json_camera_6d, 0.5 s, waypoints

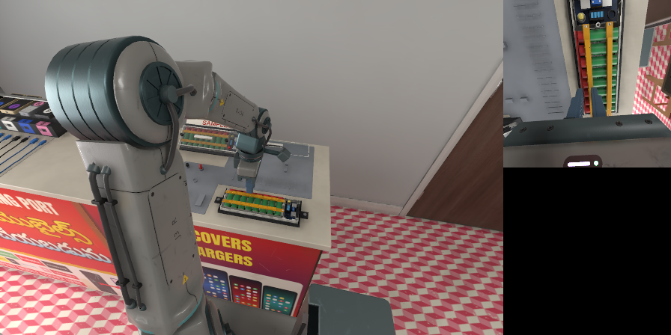R -3 56 718, -2 74 68, -21 66 -72, 13. Base. Head -77 42. Camera 583, 0 -74 -67
{"arm": {"position": [-0.003, 0.056, 0.718], "rotation": [0.977, 0.156, -0.146, -0.212, 0.659, -0.722], "gripper": 0.013}, "base": [0.000, 0.000, 0.000], "head": [-1.351, 0.742]}

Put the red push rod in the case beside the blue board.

{"arm": {"position": [-0.168, -0.030, 0.813], "rotation": [0.977, 0.151, -0.150, -0.212, 0.654, -0.726], "gripper": 0.024}, "base": [0.000, 0.000, 0.000], "head": [-1.350, 0.742]}
